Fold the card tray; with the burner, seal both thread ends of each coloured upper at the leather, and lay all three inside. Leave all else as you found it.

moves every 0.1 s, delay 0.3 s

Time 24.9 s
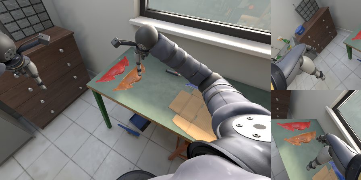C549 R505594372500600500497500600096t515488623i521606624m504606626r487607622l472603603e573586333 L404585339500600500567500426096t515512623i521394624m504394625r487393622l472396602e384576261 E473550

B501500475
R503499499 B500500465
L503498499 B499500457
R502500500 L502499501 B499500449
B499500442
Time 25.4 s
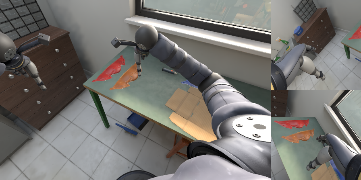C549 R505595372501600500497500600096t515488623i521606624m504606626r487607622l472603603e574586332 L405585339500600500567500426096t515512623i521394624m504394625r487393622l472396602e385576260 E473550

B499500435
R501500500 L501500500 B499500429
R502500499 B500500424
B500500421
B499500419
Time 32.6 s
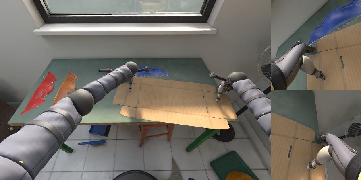C550 R634654370502599485556512582096t515488623i521606624m504606626r487607622l472603603e614593278 L488654394493599486527489404096t515512623i521394624m504394625r487393622l472396602e452587312 E500550

hold
R496503497m500502500 L500502497
R491501496 L499501494
R483501497 L489501492499499500500m500500501
R474501500499498501500 L477501490499498500500m500501501
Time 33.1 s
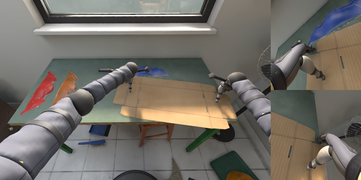C550 R634654370503599485556511582096t515488623i521606624m504606625r487607622l472603603e614593278 L488654394493599487527489404096t515512623i521394624m504394625r487393622l472396602e452587312 E500550

R463501501499497501500i500499500m501498500 L464501487499497499500m500501501
R455501502499496501500m501497500 L455501485499497499500
R451501502499496500500m501497501 L451502485499496500500m500502500
R451501502499496500500m501498501 L450502484499496500500e453504487
R452501502499496501500i500504499 L450502483498496500500e454501486
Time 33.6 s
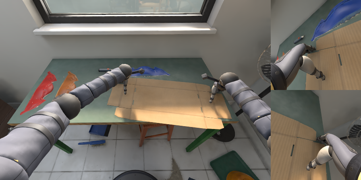C550 R621654370503599485554511584096t515488623i521605625m503608625r487607622l472603603e613595276 L478654389494599486529489405096t515512623i521394624m504393626r487393622l472396602e439591310 E500550

R452501502499496501500i501505498 L450501484498496500500m499501500e457500483
R451502502499496501500i501505498 L451501484499496500500e460500481
R451502502500496501500i501504498 L450502484499496500500m499500500
R452502502499496501500i501505498 L451501484499497500500
R455501502499497500500e482505512 L453501485499497500500
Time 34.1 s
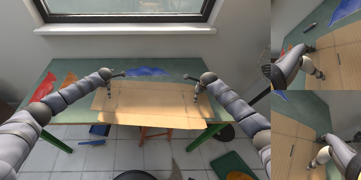C550 R596654371504599485548512587096t515487623i521604625m504606625r487607622l472603603e607600279 L452654381494599486536489407096t515512623i521394624m504394625r487393622l472396602e414594303 E500550

R461501502499497500500i500506498 L461501488499497500500
R471501501i500503499 L470501491499497500500
R484501501i500501499 L484501494
R495500501499499501500i500498500 L494500498m499499501
R501495503i500498501 L498495502
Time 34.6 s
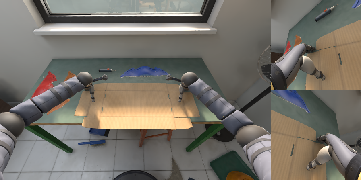C550 R574654372505599485543511590096t515487623i521607624m504606625r487607622l472603603e599603284 L429654373495599485541489410096t515512623i521394624m504394625r487393622l472396602e397592293 E500550

R501490506500499501500 L499490503500501499500
R494490509500496503500 L505490499501504499500m501500500
R483493512500492505500m500501500 L514494491502508499500
R470496518501487507500 L525497483503514498500
R460497523501483509500 L535498477505519497500m500500499e488499488
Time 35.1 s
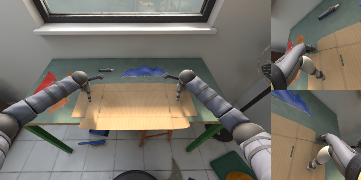C550 R571652374504599485541512590096t515488623i521606624m505605626r487607622l472603603e596603286 L426652373496599485541488409096t515512623i521394624m503393626r487393622l472396602e393591290 E500550

R452497528501480510500 L543498472506523496500
R448497530501478511500 L548498468506526496500
R448497529501479512500 L550498467506527496500
R452497527501481511500 L550498466506527496500
R462498522501484508500 L550497467507527496500
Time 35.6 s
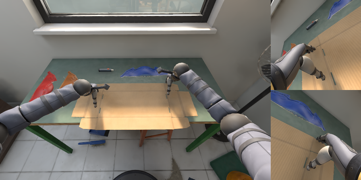C550 R551650386493599485511516598096t515488623i521606624m505606626r487607622l472603603e588601294 L443650362497600495509495401096t515512623i521394624m504393625r487393622l472396602e388591285 E500550

R472499517501488506500 L551498467507527496500e500503497
R486499509501494504500 L551498467506527496500
R496499503 L550497467506527496500
L547498468506526496500
L543498471506524496500
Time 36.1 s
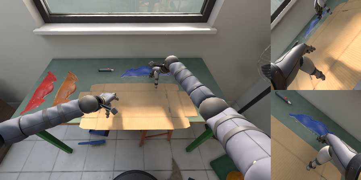C550 R530649397483597482480515597096t515488623i521606624m505606626r487607622l472603603e570594306 L470649344504600507460508409096t515512623i521394624m504393625r487393622l472396602e387594281 E500550

L534498478504519496500
L525499484503514497500
L514499491
hold
L500500500500500500500
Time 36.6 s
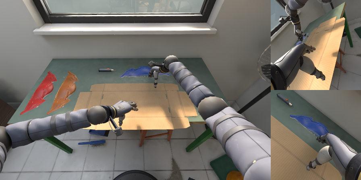C550 R530649398482597482479514597096t515488623i521606624m505606626r487607622l472603603e568593307 L492648330515598513427520434096t515512623i521394624m504393625r487393622l472396602e391597283 E500550

hold
hold
Rt517508502i501507497m499503499
Rt547539497i502518491m499515497r499507498l499503498
Rt559569480i504531480m500527492r498521491l496505497
Rt538588460i505530477m500537482r497526486l492512491
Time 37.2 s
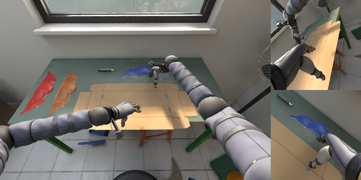C550 R530649398482597482479514597096t516488623i521606624m505606626r487607622l472603603e568593307 L495648328516598514425521437096t515512623i521394624m504393625r487393622l472396602e392597283 E500550

Rt496581454r496527481l489518483
Rt478551470i502507493m500515489l492513488
Rt485520489i501505494m500508493r499506495
Rt493505498i500495503m500501499r500499501l498503496
Rt500499501i498472513m501481511r501488508l499500499
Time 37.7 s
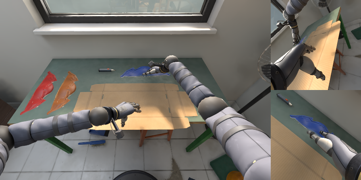C550 R530649398482597482479514597038t571590583i526640602m504647608r483638604l464617593e568593307 L495648328516598514425521437096t515512623i521394624m504393625r487393622l472396602e392597283 E500550

Rt501498502i497451509m501454515r502467513l502484509
Rt501497502i497451498m501445504r503449506l506464509
Rt504496501i499469490m500457494r503453496l507454500
Rt504497500m500478493r502473493l504469494
Rt504498501m500492497
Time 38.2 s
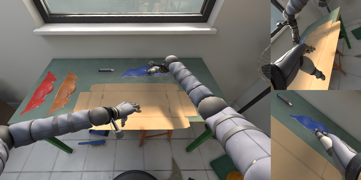C550 R530649398482597482479514597000t560599578i524601614m505617619r484617614l462610596e568593307 L495648328516598514425521437096t515512623i521394624m504393625r487393622l472396602e392597283 E500550

Rm500497499r500497498l500495497
R500501500r500498498 L500501500
R501508499 L501507500500501500500
R502514497 L502513501
R502515497 L501514501
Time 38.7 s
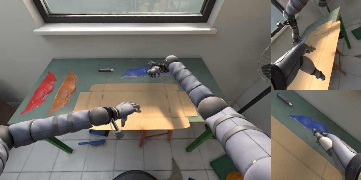C550 R530649398482597482479514597000t565596580i523580605m505584611r487579607l468570592e568593307 L495648328516598514425521437096t515512623i521394624m504393625r487393622l472396602e392597283 E500550

R502512498500501500500 L501511501
R501510499 L500509500
R500509498 L500508499
R500505493 L499507499
R500502488
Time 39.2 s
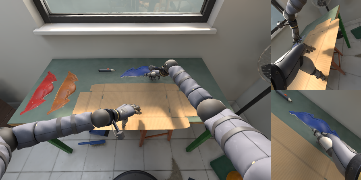C550 R531655397482597482480514597000t565596580i523580605m505584611r487578606l468569591e568595306 L495653329516598513425521438096t515513623i521394624m504393625r487393622l472396602e393599283 E500550

R501500486
R500500486t500499500 L499500501
R500500486e515508491 L499493503
R500500487 L499486507500501500500t501499500
R500500492 L501485514499508502500e500477522
